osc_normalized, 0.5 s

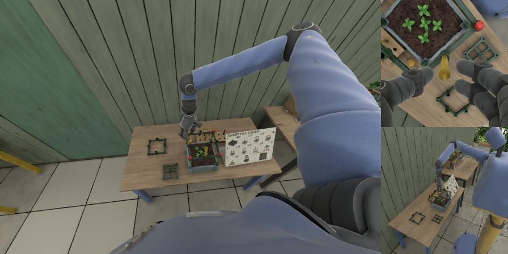R 620 -128 380, 1 1 -100, -60 80 0, 28, tips 0 -26 176, 15 25 178, -15 25 178. Base. Camera 134 -24 1037, 63 -15 -76, -23 -97 0

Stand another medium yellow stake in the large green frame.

[0.189, -0.177, 0.104, 0.009, 0.005, -0.203, 0.63, 0.000, 0.000, 0.000, 0.000, 0.000, 0.000, 0.000, 0.000, 0.000, 0.000, 0.000, 0.000]
